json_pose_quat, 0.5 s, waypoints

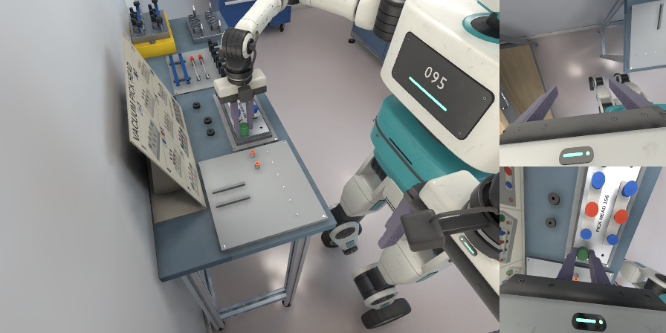R 417 -305 41, 0 0 -100, -100 -6 0, 29. L 340 274 249, 0 0 -100, 0 -100 0, 128. Base. Camera 568 323 653, -16 -60 -78, -95 30 -4
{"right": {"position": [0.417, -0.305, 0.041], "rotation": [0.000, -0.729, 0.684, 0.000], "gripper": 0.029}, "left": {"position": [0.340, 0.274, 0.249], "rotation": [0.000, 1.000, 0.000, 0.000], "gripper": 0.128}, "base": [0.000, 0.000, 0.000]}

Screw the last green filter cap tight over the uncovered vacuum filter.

{"right": {"position": [0.418, -0.303, 0.041], "rotation": [-0.001, -0.264, 0.964, -0.001], "gripper": 0.021}, "left": {"position": [0.339, 0.275, 0.249]}}
